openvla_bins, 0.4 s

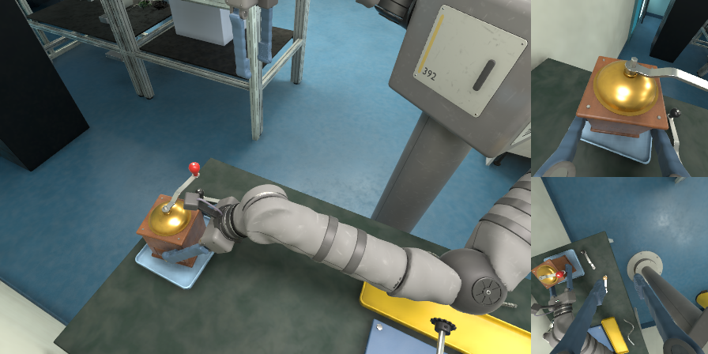R -23 -237 617, 0 64 77, 58 -63 52, 56. L -180 126 655, -74 25 63, 27 -74 62, 95. Camera 644, -1 -64 -77

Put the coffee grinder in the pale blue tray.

128 128 128 128 128 128 115 128 132 133 128 128 128 176
